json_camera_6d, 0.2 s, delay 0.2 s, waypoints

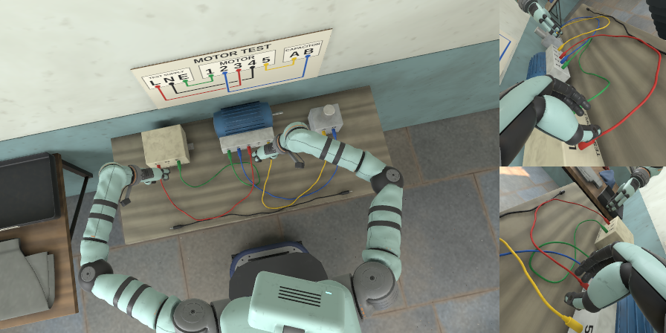R 54 -28 1405, 3 19 98, -99 13 0, 26, tips 12 20 104, 18 59 105, 3 58 105. L -307 44 1403, 2 20 98, -94 33 -5, 25, tips 13 -21 105, 18 -58 105, 3 -59 105. Base. Camera 1485, -3 -21 -98
{"right": {"position": [0.054, -0.028, 1.405], "rotation": [0.126, 0.973, -0.195, -0.992, 0.129, 0.002], "gripper": 0.026, "thumb": [0.012, 0.020, 0.104], "index": [0.018, 0.059, 0.105], "middle": [0.003, 0.058, 0.105]}, "left": {"position": [-0.307, 0.044, 1.403], "rotation": [0.333, 0.923, -0.194, -0.943, 0.331, -0.045], "gripper": 0.025, "thumb": [0.013, -0.021, 0.105], "index": [0.018, -0.058, 0.105], "middle": [0.003, -0.059, 0.105]}, "base": [0.000, 0.000, 0.000]}

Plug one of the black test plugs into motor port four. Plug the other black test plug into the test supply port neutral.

{"right": {"position": [0.104, -0.009, 1.399], "rotation": [-0.153, 0.968, -0.200, -0.988, -0.144, 0.059], "gripper": 0.027, "thumb": [0.012, 0.020, 0.104], "index": [0.018, 0.059, 0.105], "middle": [0.003, 0.059, 0.105]}, "left": {"position": [-0.297, 0.074, 1.397], "rotation": [0.570, 0.801, -0.186, -0.821, 0.562, -0.097], "gripper": 0.025, "thumb": [0.013, -0.021, 0.105], "index": [0.018, -0.057, 0.105], "middle": [0.003, -0.059, 0.106]}, "base": [0.000, 0.000, 0.000]}
